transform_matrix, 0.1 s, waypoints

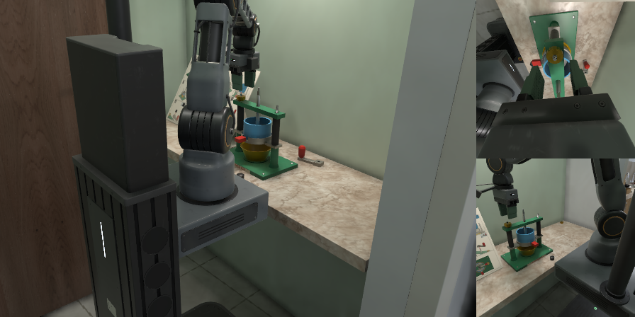R 399 253 252, 1 0 -100, 100 8 1, 46. Base. Camera -517 -776 591, 60 69 -40, 76 -65 2
matrix: -0.085 0.996 0.015 0.399 0.996 0.085 0.005 0.253 0.003 0.015 -1.000 0.252; gripper: 0.046
base: 0.000 0.000 0.000

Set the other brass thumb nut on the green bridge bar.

matrix: -0.106 0.994 0.010 0.399 0.994 0.106 -0.004 0.189 -0.005 0.009 -1.000 0.259; gripper: 0.085
